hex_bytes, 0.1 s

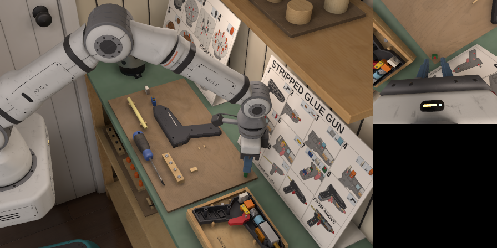R 163 975 862, 0 100 0, 9 0 100, 30. Base. Camera 1035, 0 69 72, 100 0 0

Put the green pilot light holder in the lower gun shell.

800800859800800839BB2800800800
